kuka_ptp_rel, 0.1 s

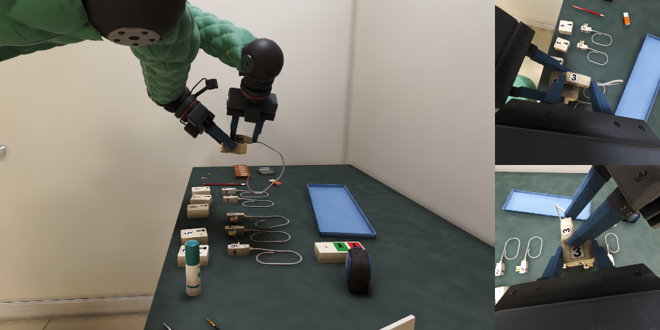R joints 95 6 -102 101 -133 93 92, 781 195 216, 73 -15 -66, 0 -97 22, 49. L joints 112 26 -122 93 -83 100 -35, 817 195 241, -9 56 -83, 99 -3 -13, 46. Torso joints 672. Camera 675 -650 359, 17 96 -22, 98 -17 0

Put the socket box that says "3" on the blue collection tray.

R: GRIP(39.1)
L: PTP_REL {A1 -0.30, A2 0.01, A3 0.07, A4 -0.04, A5 0.14, A6 -0.10, A7 -0.14}
L: GRIP(35.8)
